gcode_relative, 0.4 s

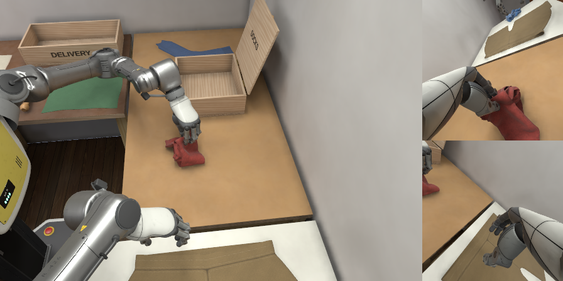R 541 -199 976, 0 0 -100, 99 17 0, 54, tips 13 16 134, 25 85 136, 7 86 135, -11 86 131. L 610 183 885, 3 -5 -100, -55 83 -5, 5, tips 16 -37 136, 25 -59 136, 7 -59 137, -12 -52 132. Base. Camera 621 -522 1697, 7 65 -76, 100 -9 1

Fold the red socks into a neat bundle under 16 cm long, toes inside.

T1 G91 G1 X0.0 Y0.0 Z0.0 A0.0 B0.0 C0.0 S53.3
T2 G91 G1 X1.1 Y-5.6 Z6.8 A0.1 B-0.1 C-1.2 S0.0
T2 M100 (index) 0.2 1.6 0.0
